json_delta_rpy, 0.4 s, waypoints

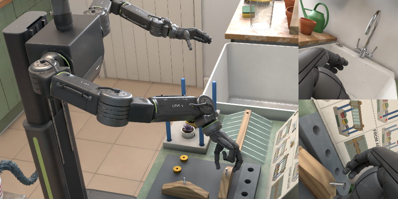R 657 -228 91, -1 -50 -87, 100 -2 0, 37, tips 13 15 105, 20 64 105, 5 65 106, -8 33 55, -18 33 50. L 447 396 206, 70 -58 -43, -68 -73 -12, 81, tips 13 10 103, 18 -89 104, 3 -90 105, -11 -90 102, -24 -88 86. Base. Camera 820 -1308 1043, -29 79 -53, 95 29 -8

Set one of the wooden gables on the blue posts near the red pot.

{"right": {"position": {"x": 1.4, "y": 1.0, "z": -37.8}, "thumb": {"thumb_x": 0.1, "thumb_y": 0.1, "thumb_z": 0.0}, "ring": {"ring_x": 0.0, "ring_y": -0.1, "ring_z": 0.0}, "little": {"little_x": 0.2, "little_y": 0.0, "little_z": 0.0}}, "left": {"position": {"x": 0.2, "y": 0.0, "z": -0.1}, "rotation": {"roll": 0.1, "pitch": -0.1, "yaw": 0.0}}, "base": {"forward": 0.1, "left": 0.0, "turn_left": 0.0}}
